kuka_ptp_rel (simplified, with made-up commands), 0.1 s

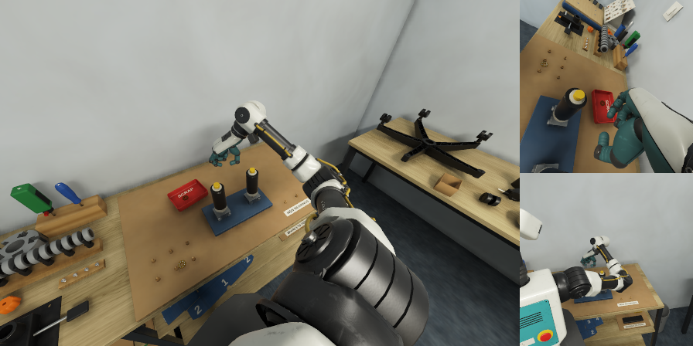R joints 26 55 99 83 -89 -37, 474 -404 235, 0 0 -100, 63 78 0, 14, tips 17 26 106, 17 68 108, 6 44 74, -10 40 66, -21 39 60. Torso joints 336. Base. Head -51 42. Camera 64 -71 701, 43 -57 -70, -78 -62 3

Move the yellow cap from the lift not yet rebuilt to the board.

PTP_REL {A1 -0.05, A2 0.06, A3 0.04, A4 0.06, A5 0.06, A6 0.01}
SET_base({forward 0.0, left 0.1, turn_left -0.57})
